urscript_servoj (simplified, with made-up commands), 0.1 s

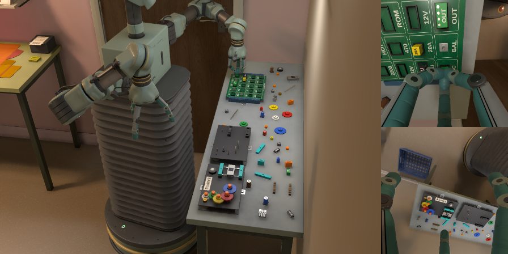R joints 169 77 -130 113 -135 165 53, 282 -446 321, 0 0 -100, 0 100 0, 142, tips 0 -82 147, 71 41 147, -71 41 147. L joints 94 88 -101 126 -125 101 -135, 322 430 50, 1 0 -100, -79 -62 -1, 0, tips 0 7 146, 6 -4 146, -6 -3 146. Torso joints 341. Base. Camera 905 -1490 1164, -33 74 -59, 92 38 -4
right: servoj([2.9479, 1.3441, -2.2736, 1.9716, -2.3555, 2.8719, 0.9211])
right: rq_move(0)
right: set_thumb([0.000, -0.082, 0.147])
right: set_index([0.071, 0.041, 0.147])
right: set_middle([-0.071, 0.041, 0.147])
left: servoj([1.6392, 1.5283, -1.7546, 2.1912, -2.1873, 1.7663, -2.3544])
left: rq_move(255)
left: set_thumb([0.000, 0.007, 0.146])
left: set_index([0.006, -0.004, 0.146])
left: set_middle([-0.006, -0.003, 0.146])
set_torso([0.341])
set_base([0.000, 0.000, 0.0000])

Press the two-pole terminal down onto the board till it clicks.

right: servoj([2.9385, 1.3385, -2.2651, 1.9683, -2.3498, 2.8681, 0.9260])
left: servoj([1.6384, 1.5302, -1.7541, 2.1910, -2.1835, 1.7723, -2.3552])
left: set_thumb([0.000, 0.000, 0.143])
left: set_index([-0.002, 0.001, 0.142])
left: set_middle([0.002, 0.001, 0.142])
set_base([0.000, 0.000, 0.0002])
